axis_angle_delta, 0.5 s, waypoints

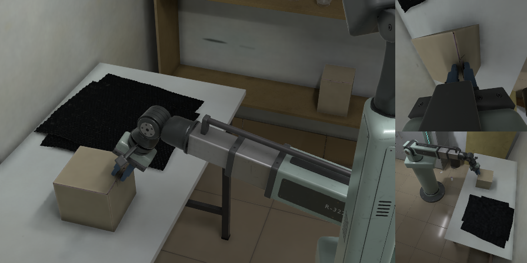R 301 730 899, 10 49 -86, -18 -84 -50, 17. Camera -826 400 1922, 79 9 -61, 9 -100 -2

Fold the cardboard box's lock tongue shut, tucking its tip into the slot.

position: 0.1 0.2 0.0; rotation: -0.87 -0.49 -0.01 0.6; gripper: 1.3
